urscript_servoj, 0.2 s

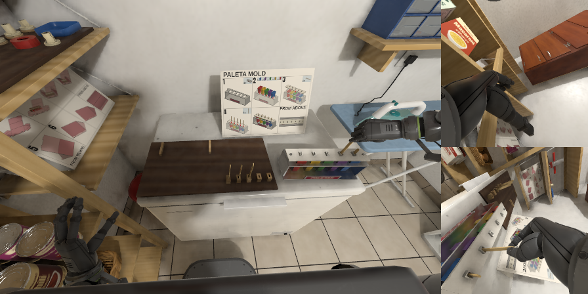R joints 86 91 -94 85 140 -60 -112, 466 -474 185, 48 3 -88, 16 98 11, 0, tips 12 33 104, 14 43 105, 5 37 54, -9 35 48, -18 34 44. L joints -61 8 12 135 16 53 21, 262 269 215, 99 -15 6, 1 -30 -95, 81, tips 13 10 103, 18 -89 104, 3 -90 105, -11 -90 102, -24 -88 86. Torso joints 771. Base. Head -3 50. Camera 127 -5 586, 64 -3 -77, -5 -100 0
servoj([1.4970, 1.5871, -1.6425, 1.4891, 2.4414, -1.0492, -1.9550]) # right
rq_move(255) # right
set_thumb([0.012, 0.033, 0.104]) # right
set_index([0.014, 0.043, 0.105]) # right
set_middle([0.005, 0.037, 0.054]) # right
set_ring([-0.009, 0.035, 0.048]) # right
set_little([-0.018, 0.034, 0.044]) # right
servoj([-1.0696, 0.1333, 0.2130, 2.3627, 0.2797, 0.9248, 0.3585]) # left
rq_move(0) # left
set_thumb([0.013, 0.010, 0.103]) # left
set_index([0.018, -0.089, 0.104]) # left
set_middle([0.003, -0.090, 0.105]) # left
set_ring([-0.011, -0.090, 0.102]) # left
set_little([-0.024, -0.088, 0.086]) # left
set_torso([0.771])
set_base([0.000, 0.000, 0.0000])
set_head([-0.0501, 0.8804])

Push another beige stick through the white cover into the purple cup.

servoj([1.4291, 1.5558, -1.6913, 1.4544, 2.5063, -0.9916, -2.0752]) # right
rq_move(254) # right
set_thumb([0.014, 0.040, 0.102]) # right
set_index([0.015, 0.036, 0.102]) # right
set_middle([0.005, 0.037, 0.055]) # right
set_ring([-0.009, 0.036, 0.048]) # right
set_base([0.000, 0.000, 0.0004])
set_head([-0.0474, 0.8804])
